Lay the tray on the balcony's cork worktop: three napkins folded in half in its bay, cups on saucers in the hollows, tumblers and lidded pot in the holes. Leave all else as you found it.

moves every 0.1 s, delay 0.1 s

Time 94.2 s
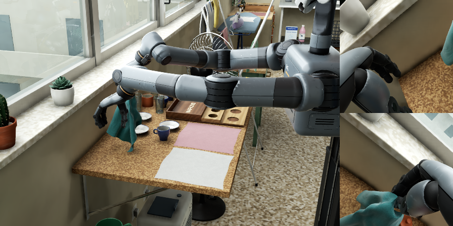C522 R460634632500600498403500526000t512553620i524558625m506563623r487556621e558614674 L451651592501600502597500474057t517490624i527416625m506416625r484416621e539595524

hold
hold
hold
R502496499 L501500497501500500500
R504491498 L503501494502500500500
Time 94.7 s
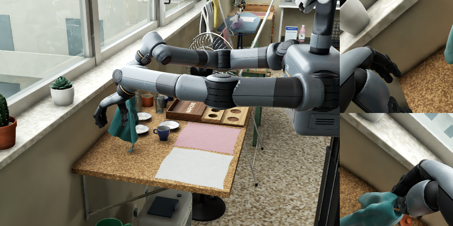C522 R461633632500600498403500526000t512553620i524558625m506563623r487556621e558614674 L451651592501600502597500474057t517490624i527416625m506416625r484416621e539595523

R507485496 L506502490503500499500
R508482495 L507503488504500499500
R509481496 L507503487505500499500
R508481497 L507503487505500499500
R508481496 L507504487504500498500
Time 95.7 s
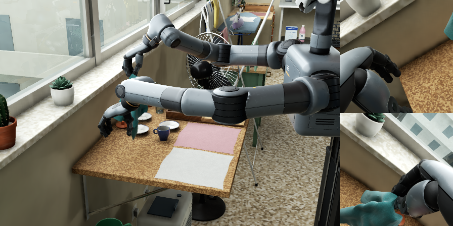C522 R469616629499600499404500526000t512553620i524558625m506563623r487556621e557608674 L458655580504599516597501474057t517490624i527416625m506416625r484416621e543598504

hold
hold
hold
hold
hold
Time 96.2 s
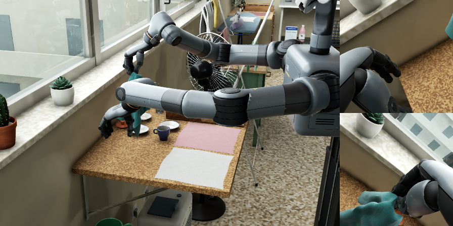C522 R469615629499600499404500526000t512553620i524558625m506563623r487556621e557608674 L458655580504598517597500474057t517490624i527416625m506416625r484416621e543599503

hold
hold
hold
hold
hold
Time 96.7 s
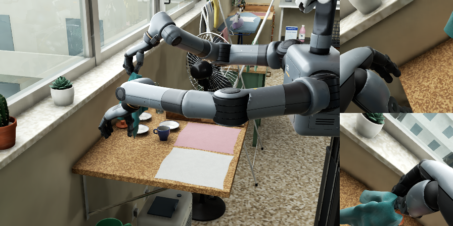C522 R469615629499600499404500526000t512553620i524558625m506563623r487556621e556608674 L458655580504598517597500474057t517490624i527416625m506416625r484416621e543599503

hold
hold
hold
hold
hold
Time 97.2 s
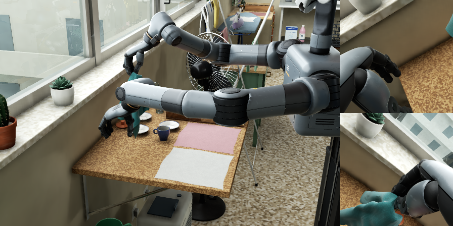C522 R469615629499600499404500526000t512553620i524558625m506563623r487556621e556608674 L458655580504598517597500474057t517490624i527416625m506416625r484416621e543599503

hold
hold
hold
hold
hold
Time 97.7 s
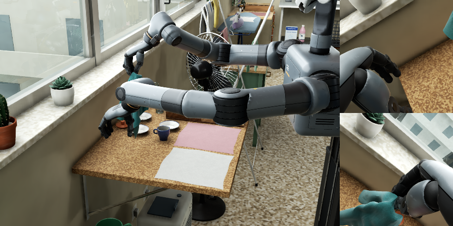C522 R469615629499600499404500526000t512553620i524558625m506563623r487556621e556608674 L458655580504598517597500474057t517490624i527416625m506416625r484416621e543599503

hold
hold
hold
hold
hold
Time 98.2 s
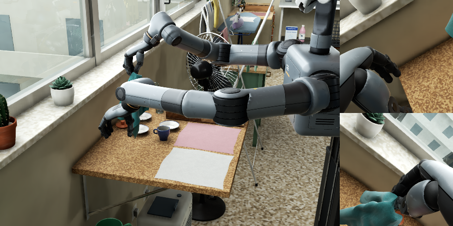C522 R469615629499600499404500526000t512553620i524558625m506563623r487556621e556608674 L458655580504598517597500474057t517490624i527416625m506416625r484416621e543599503

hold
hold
L502501503503500500500t500503500i500498500m500498500r500497500
L503502506506499499500t500508500i501492500m500492500r499492500
L504504508509498498500t500510500i501490500m500490500r499490500
L506505512512497498500
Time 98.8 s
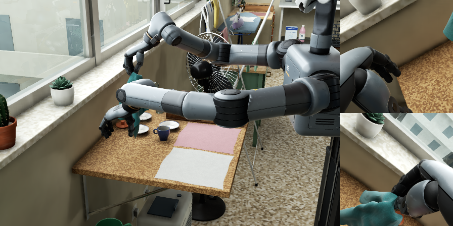C522 R469615629499600499404500526000t512553620i524558625m506563623r487556621e556608674 L459655582505597523597501475066t517494624i527412625m506412625r484412621e543601502

L507506513514496497500
L506505513514496497500
L506505513514497498500
L506506513514497498500
L506506513514497497500
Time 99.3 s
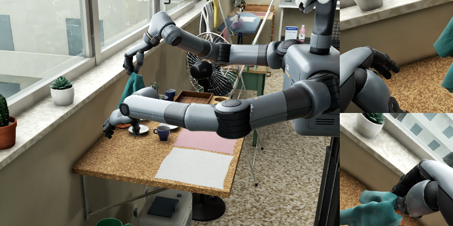C522 R469615629499600499404500526000t512553620i524558625m506563623r487556621e556608674 L462658590507588547598502482078t517500624i528406625m506406625r483406621e545609499

L507506513514497497500
L507506513514496498500
L507507513514496498500
L506506513514497498500
L506506513514497498500
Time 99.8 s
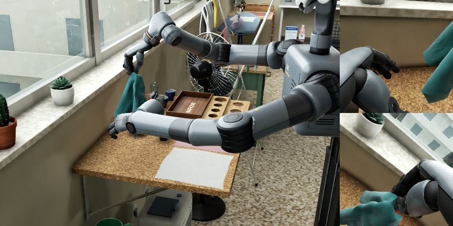C522 R469615629499600499404500526000t512553620i524558625m506563623r487556621e556608674 L466661598506572569599502489078t517500624i528406625m506406625r483406621e548619499

L506506512512497498500
L505505510511497498500
L504504508508498498500
L503503505506498499500
L502501503
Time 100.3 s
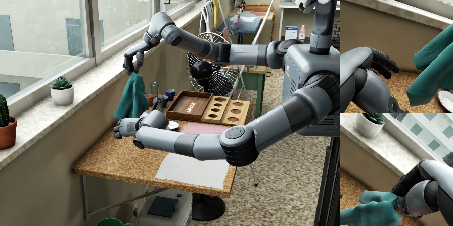C522 R469615629499600499404500526000t512553620i524558625m506563623r487556621e556608674 L468663603505558581600500494078t517500624i528406625m506406625r483406621e551627500

L501500501501500500500
hold
hold
L500502503t500497500i500501500m500503500r500503500
L501504506t500492500i499506500m500508500r501508500
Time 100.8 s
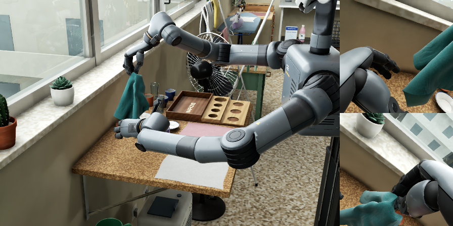C522 R469615629499600499404500526000t512553620i524558625m506563623r487556621e556608674 L468663604505556583600500494078t517500624i528406625m506406625r483406621e551628500

L501506509t500490500i499510500m500505500r500505500
L501507510t500495500m500505500r500505500
L501508511t500496500i500502500m500504500r500504500
L501508511t499500500m500501500
L501509512t500492500i500502500m500502500
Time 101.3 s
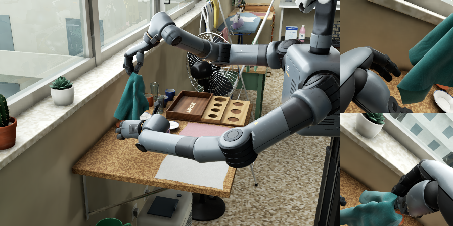C522 R469615629499600499404500526000t512553620i524558625m506563623r487556621e556608674 L469667609505556583600500494061t517492624i527415625m506414625r484415621e550629505

L500508511t500499500i500500499m500502500
L501508512t500497500
L501508511t500502500i500501500m500501500
L501508510
L500507508
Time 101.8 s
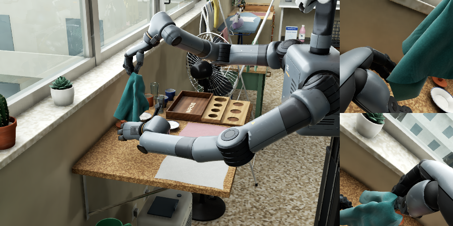C522 R469615629499600499404500526000t512553620i524558625m506563623r487556621e556608674 L469671616505556583600500494056t517489624i527415625m506416625r484416621e549632510

L501505507t500501500
L500503504
hold
L500500501
hold
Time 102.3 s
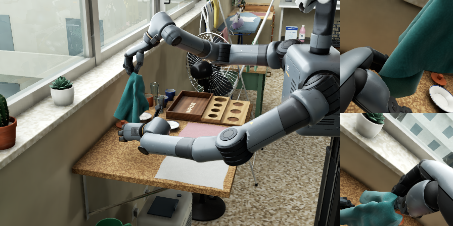C522 R469615629499600499404500526000t512553620i524558625m506563623r487556621e556608674 L469673618505556583600500494057t517490624i527417625m506416625r484416621e549633513

L501500500
hold
hold
Lt500498500i500502500m500503500r500503500
L500499500t500496500i500504500m500505500r500505500
Lm500505500
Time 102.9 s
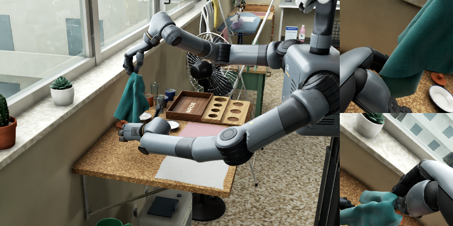C522 R469615629499600499404500526000t512553620i524558625m506563623r487556621e556608674 L469673618505556583600500494055t517489624i527418625m506418625r484417621e549632513

Lt500496500i500505500m500505500r500505500
Lt500496500i500505500m500505500r500505500
Lt500496500i499506500m500505500r500505500
Lt500496500i499506500m500505500r500505500
Lt500496500i499506500m500505500r500505500
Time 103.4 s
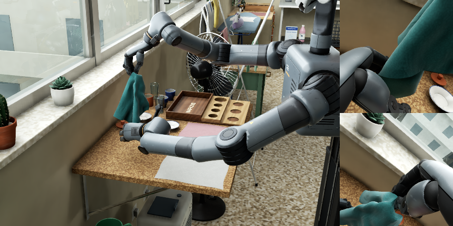C522 R469615629499600499404500526000t512553620i524558625m506563623r487556621e556608674 L469673618505556583600500494040t517483624i526426625m506426625r485425621e549632513

Lt500496500i499506500m500505500r500505500
Lt500496500i499507500m500505500r500505500
Lt500495500i499507500m500506500r500505500
Lt500495500i499507500m500506500r500505500
Lt500495500i499507500m500506500r500505500
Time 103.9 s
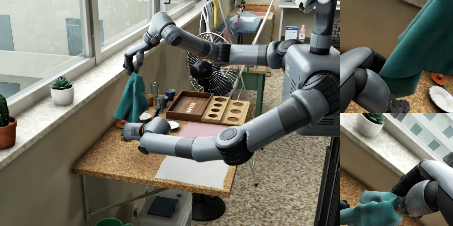C522 R469615629499600499404500526000t512553620i524558625m506563623r487556621e556608674 L469673618505556583600500494025t517476624i525436625m506435625r486433621e549632513

Lt500495500i499507500m500506500r500505500
Lt500495500i499507500m500506500r500505500
Lt500494500i499507500m500506500r500505500
Lt500494500i499506499m500506500r500505500
Lt500494500m500506500r500506500
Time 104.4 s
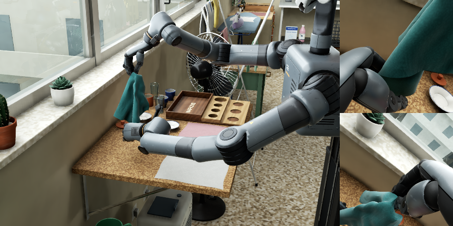C522 R469615629499600499404500526000t512553620i524558625m506563623r487556621e556608674 L469673618505556583600500494007t517469624i524446625m506443625r486441621e549632513

Lt500494499m500505499r500506500
Lt500494500i500502500m500505500r501506500
Lt500495500i500504500m500506500r501506500
Lt500495500r501506500
Lt500492499
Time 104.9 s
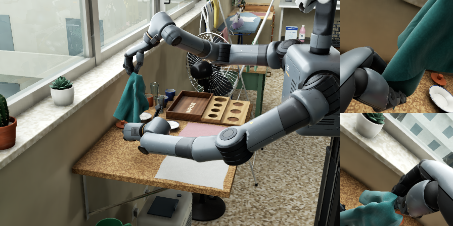C522 R469615629499600499404500526000t512553620i524558625m506563623r487556621e556608674 L469673618505556583600500494000t517465625i524449625m506449626r487449621e549632513

Lt501484495i499507497m500506497
Lt503472489i499514494m500510494
Lt505461481i498521490m500514492
hold
Lm500511494
